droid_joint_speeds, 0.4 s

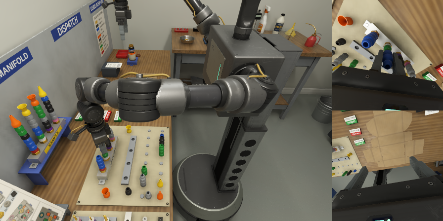R joints 141 20 -136 80 -78 50 136, 556 -288 395, 0 0 -100, 0 -100 0, 110. L joints 104 23 -120 78 -69 17 -7, 609 246 109, 0 0 -100, 46 -89 0, 24. Torso joints 754. Base. Camera 379 734 726, -4 -76 -65, -100 4 2

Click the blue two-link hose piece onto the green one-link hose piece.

[-0.01, -0.01, 0.00, -0.01, 0.00, 0.00, -0.01, 0.00, -0.13, -0.01, -0.02, -0.05, 0.08, -0.08, -0.01, 0.87, 0.000, 0.000, 0.000, 0.000]
